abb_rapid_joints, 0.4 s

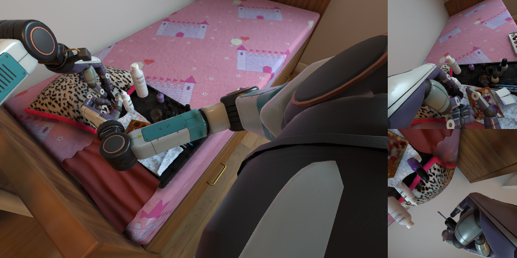R joints 36 38 -64 108 -46 -81 -9, 574 -228 215, 55 -83 7, 83 53 -17, 18, tips 15 21 122, 15 72 123, 6 37 87, -9 31 78, -18 32 71. L joints 82 -7 -78 55 74 -60 10, 586 -231 238, -18 -2 -98, -60 79 10, 13, tips 15 -33 122, 24 -61 123, 6 -60 122, -8 -28 64, -17 -31 57. Torso joints 299. Camera 117 -59 615, 36 -47 -81, -79 -61 0
T_ROB_R: MoveAbsJ [36.4,37.9,-64.3,108.4,-45.6,-80.6,-8.7], vmax, fine, tool0;
T_ROB_R: g_MoveTo 18.5;
T_ROB_R: Set_thumb [15.2,21.0,122.1];
T_ROB_R: Set_index [15.2,72.1,123.1];
T_ROB_R: Set_middle [6.2,36.8,86.8];
T_ROB_R: Set_ring [-8.5,31.2,78.5];
T_ROB_R: Set_little [-18.1,32.2,70.6];
T_ROB_L: MoveAbsJ [82.3,-6.9,-78.2,55.0,73.9,-59.9,9.9], vmax, fine, tool0;
T_ROB_L: g_MoveTo 12.5;
T_ROB_L: Set_thumb [15.3,-33.2,121.9];
T_ROB_L: Set_index [24.0,-61.3,122.5];
T_ROB_L: Set_middle [6.4,-60.1,121.8];
T_ROB_L: Set_ring [-8.2,-28.4,64.4];
T_ROB_L: Set_little [-16.8,-30.9,56.5];
Set_torso [298.8];

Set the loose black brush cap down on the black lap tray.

T_ROB_R: MoveAbsJ [36.5,37.9,-64.2,108.3,-45.5,-80.4,-8.6], vmax, fine, tool0;
T_ROB_R: g_MoveTo 9.2;
T_ROB_R: Set_thumb [15.4,25.6,121.6];
T_ROB_R: Set_index [15.4,68.3,122.6];
T_ROB_R: Set_middle [6.2,36.2,86.3];
T_ROB_R: Set_ring [-8.5,31.2,77.2];
T_ROB_R: Set_little [-17.9,33.1,70.2];
T_ROB_L: g_MoveTo 0.0;
T_ROB_L: Set_thumb [18.1,-48.0,116.2];
T_ROB_L: Set_index [22.0,-52.0,120.0];
T_ROB_L: Set_middle [6.0,-54.2,119.2];
T_ROB_L: Set_ring [-8.7,-28.4,63.0];
T_ROB_L: Set_little [-16.6,-31.2,57.7];
